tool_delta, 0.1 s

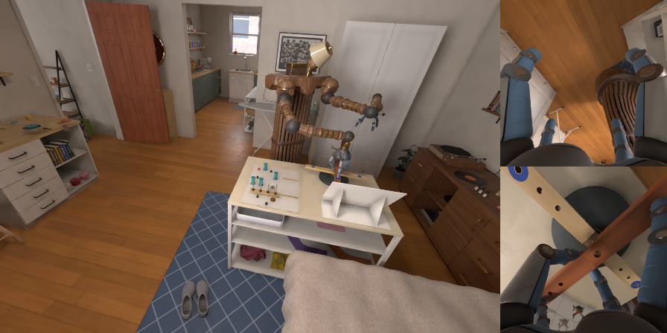R 753 863 1414, -1 100 0, 95 1 -32, 33, tips 0 -26 178, 140 0 162, 0 27 178, -141 0 162. L 1247 712 2052, 0 100 0, 6 0 -100, 195, tips 0 110 179, 110 0 179, 0 -110 179, -110 0 179. Base. Camera 1790, 3 53 85, 100 -6 0

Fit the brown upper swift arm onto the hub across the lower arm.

R500500507496500500485t500527484i493500505m500461473r508500506 L500500500 B500500500
